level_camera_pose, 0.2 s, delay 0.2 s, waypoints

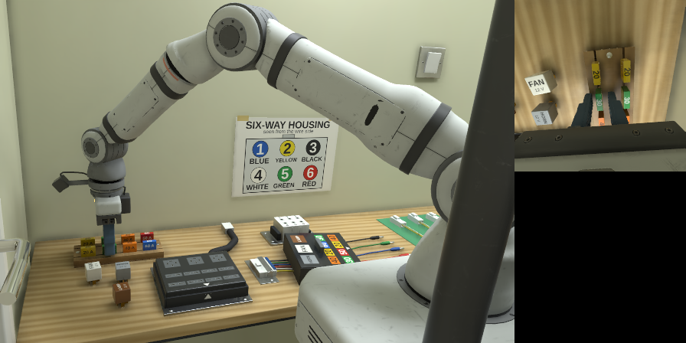R -284 454 856, 1 100 0, -35 1 94, 24. Base. Camera 488, 2 30 95, 100 -7 0
R429613464501600500465501594024 B500500500

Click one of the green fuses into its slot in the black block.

R429613464502600500465501594000
